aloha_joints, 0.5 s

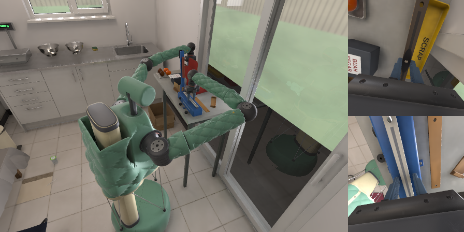R joints 109 23 -88 111 109 -92 16, 609 86 82, 0 0 -100, 96 -28 0, 36. L joints 112 40 -106 51 -76 98 -96, 983 523 115, 0 0 -100, 96 -27 0, 21. Torso joints 489. Base. Camera -304 -828 885, 50 62 -61, 79 -62 2
[1.946, 0.702, -1.850, 0.886, -1.332, 1.719, -1.680, 0.19, 1.901, 0.395, -1.538, 1.941, 1.904, -1.604, 0.274, 0.32, 0.489, 0.000, 0.000, 0.000]

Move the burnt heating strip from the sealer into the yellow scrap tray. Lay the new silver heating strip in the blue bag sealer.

[1.857, 0.646, -1.844, 0.787, -1.341, 1.654, -1.736, 0.16, 1.931, 0.398, -1.521, 1.889, 1.930, -1.639, 0.228, 0.49, 0.488, 0.000, 0.000, 0.000]
